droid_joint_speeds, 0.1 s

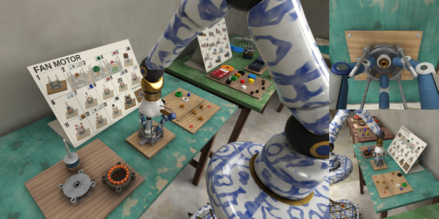R joints -34 35 -19 112 18 38 -66, 460 139 46, -3 -1 -100, 34 94 -1, 36, tips 0 -26 146, 23 13 146, -22 13 146. Torso joints 511. Base. Camera 65 449 542, 58 -54 -62, -63 -77 8

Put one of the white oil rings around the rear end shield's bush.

[-0.04, -0.14, -0.05, 0.00, -0.07, 0.13, 0.05, 0.72, 0.000, 0.000, 0.000, 0.000, 0.000, 0.000, 0.000, 0.000, 0.000, 0.000, 0.000, 0.000, 0.00]
